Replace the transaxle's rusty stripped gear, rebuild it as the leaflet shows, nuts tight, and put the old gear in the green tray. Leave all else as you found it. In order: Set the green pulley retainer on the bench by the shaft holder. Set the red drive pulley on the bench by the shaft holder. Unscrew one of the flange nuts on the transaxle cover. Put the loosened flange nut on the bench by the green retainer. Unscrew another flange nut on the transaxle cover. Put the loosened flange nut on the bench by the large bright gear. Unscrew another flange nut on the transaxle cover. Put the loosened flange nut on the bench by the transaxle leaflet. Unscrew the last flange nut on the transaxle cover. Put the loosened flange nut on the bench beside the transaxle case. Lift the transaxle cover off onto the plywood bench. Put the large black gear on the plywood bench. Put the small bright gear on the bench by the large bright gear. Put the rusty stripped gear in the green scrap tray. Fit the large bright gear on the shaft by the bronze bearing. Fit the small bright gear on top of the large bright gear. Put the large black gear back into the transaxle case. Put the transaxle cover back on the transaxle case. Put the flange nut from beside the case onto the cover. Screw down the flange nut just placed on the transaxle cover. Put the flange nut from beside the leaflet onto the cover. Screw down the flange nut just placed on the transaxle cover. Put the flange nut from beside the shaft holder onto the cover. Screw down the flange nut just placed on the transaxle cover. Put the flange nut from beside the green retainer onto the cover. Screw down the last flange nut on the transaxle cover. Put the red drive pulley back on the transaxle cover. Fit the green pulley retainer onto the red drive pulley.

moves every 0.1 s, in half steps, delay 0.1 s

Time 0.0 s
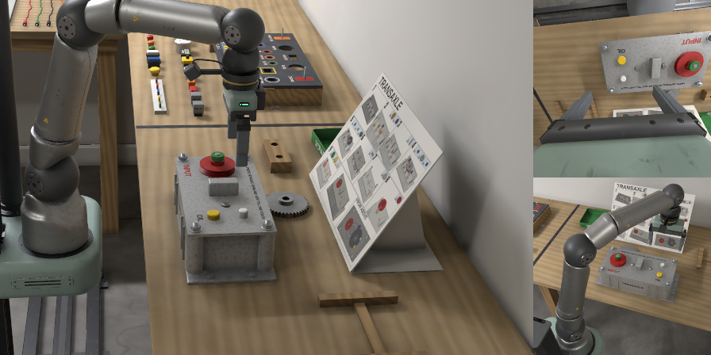C527 R495678625500600500484500599110e417634668

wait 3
R500502500e498492500
Re498484500
Re499480502
Re499480502
Re498478500
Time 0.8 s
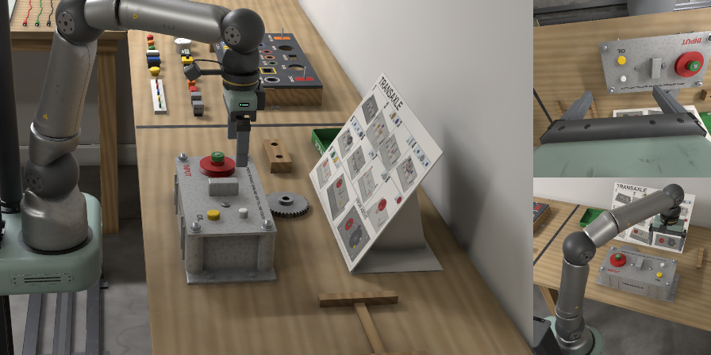C527 R495679625500600500484500599110e416631669

Re498474500
Re498470500
Re498466500
Re498464500
Re500462500
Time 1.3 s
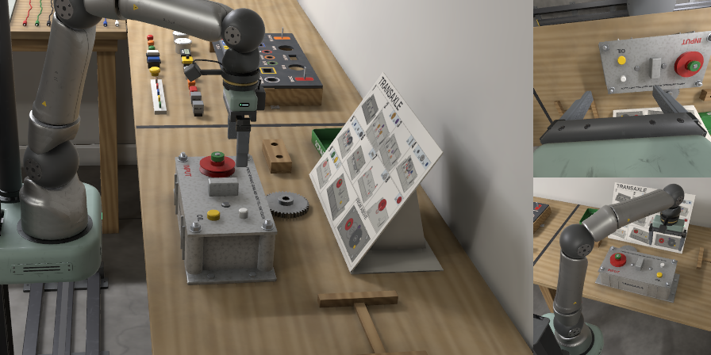C527 R495679625500600500484500599110e416624669

Re500460500
Re502460500
Re502460500
Re502460500
Re503460497
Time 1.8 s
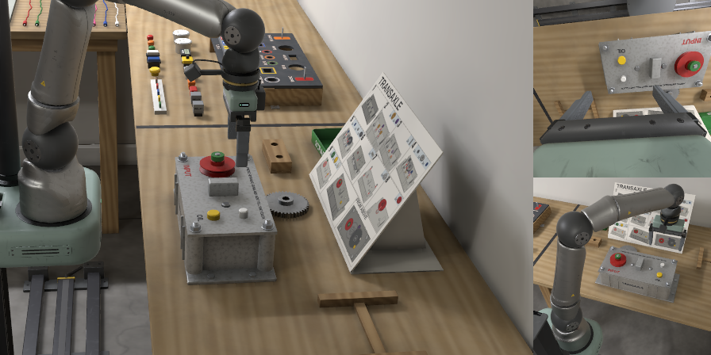C527 R495679625500600500484500599110e416613669

Re505460497
Re505460497
Re505460497
Re507462496
Re507462496
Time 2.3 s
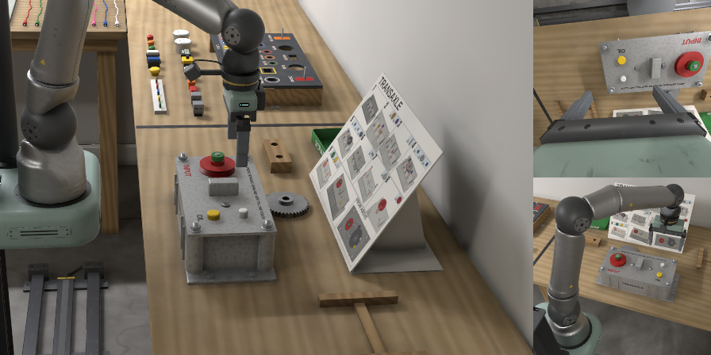C527 R495679625500600500484500599110e417602668

Re507462496
Re509462494
Re509462494
Re511462493
Re511464493
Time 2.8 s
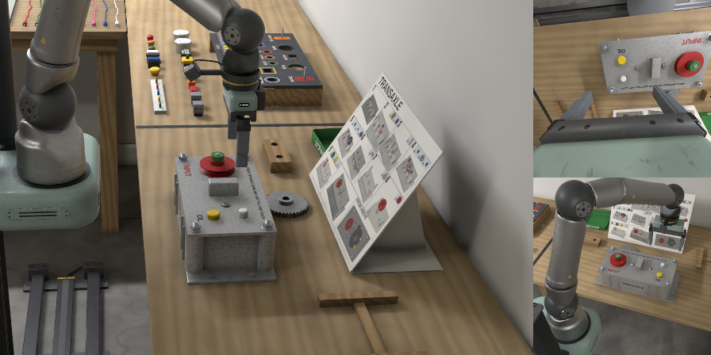C527 R495679625500600500484500599110e420591666

Re511468493
Re509474496
Re507480496
R500498500e505484497
Re503486497
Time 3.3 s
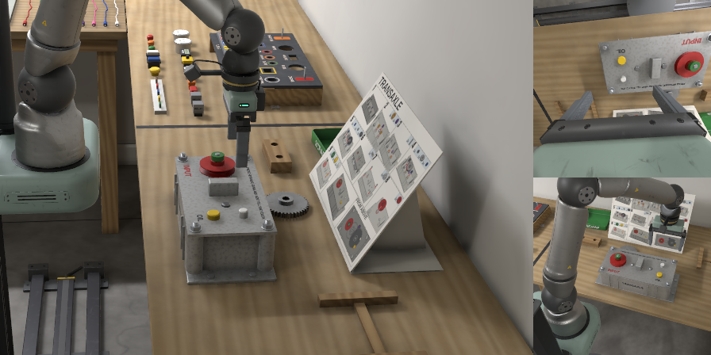C527 R495679625500600500484500599110e423583665

R500498500
Re504492499
hold
hold
hold
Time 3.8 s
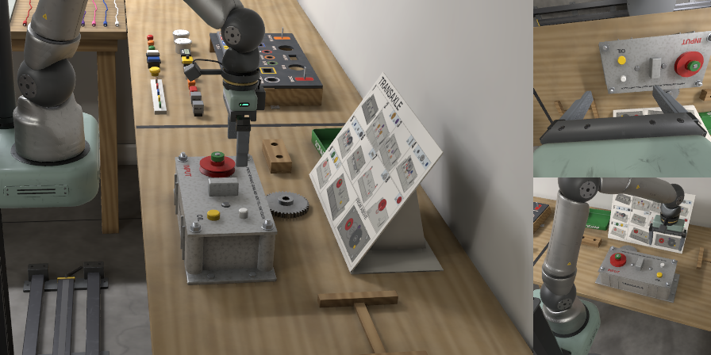C527 R495679625500600500484500599110e424580664

hold
R495508520500500500460
R490518544500500500460
R488526567500500500460
R485534580500500500474
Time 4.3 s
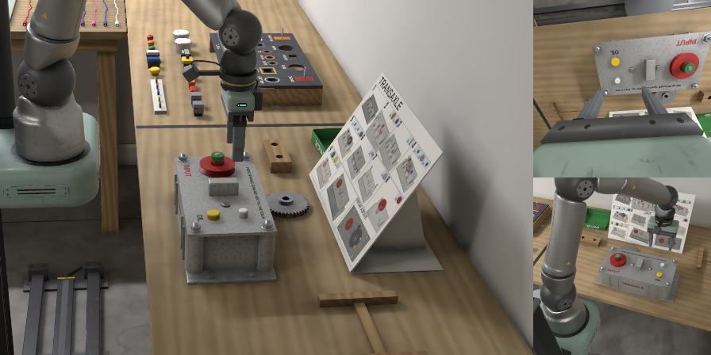C527 R493681631500600500485500599055e423580666

R481540589
R482540591
R482540591
R481540589
R481540589
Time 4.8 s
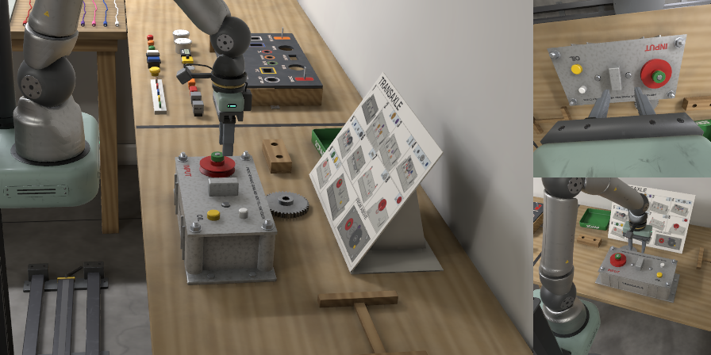C527 R489692654500600500484500599044e420578673

R482538585
R485530570
R489522552
R494512526
hold
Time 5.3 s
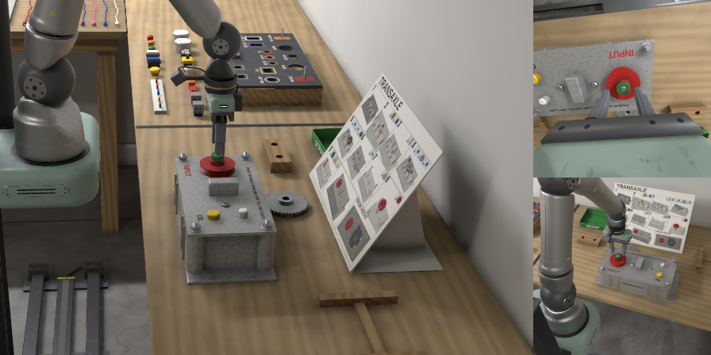C527 R484701675499600500484500599044e421578677

hold
hold
hold
R500510500500500498500
R500520500
R502522500
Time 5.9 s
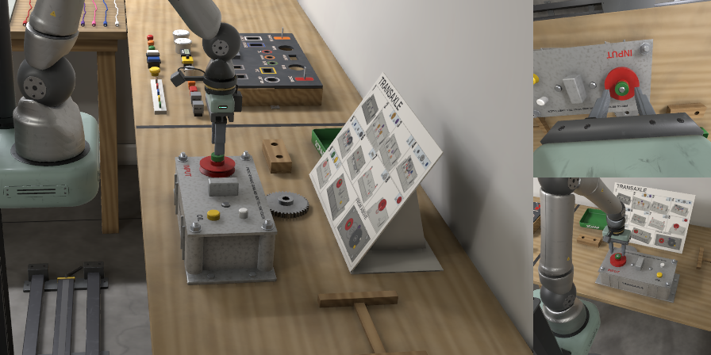C527 R484702675500600500485500599044e421578677

R502518500
R500514500
R500508500
hold
hold
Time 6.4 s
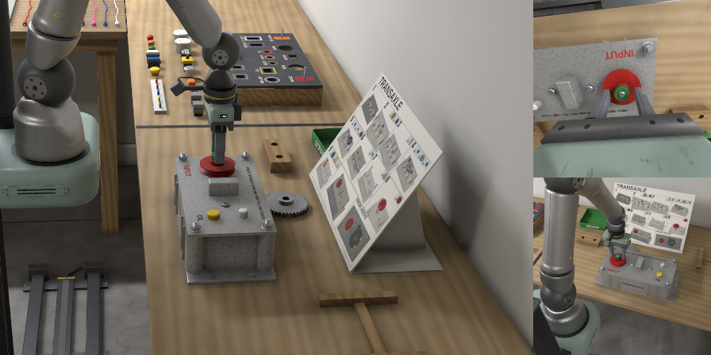C527 R484706675500600500484500599044e425579676

R500500500500500500460
R500500500500500500460
R500500500500500500473
hold
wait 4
R500492500
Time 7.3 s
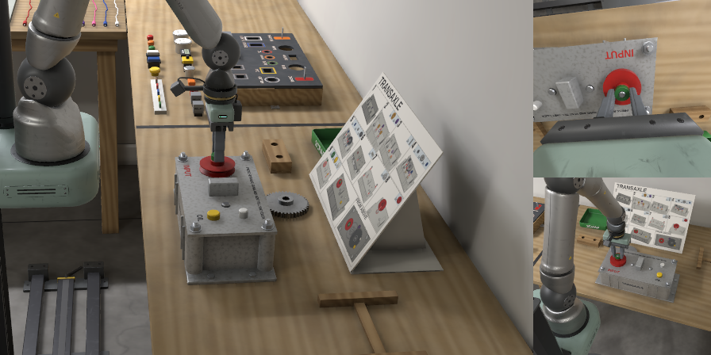C527 R484707675500600500484500599026e425579676

R500484500
R500476500
R498476500
R500484500
R500484500
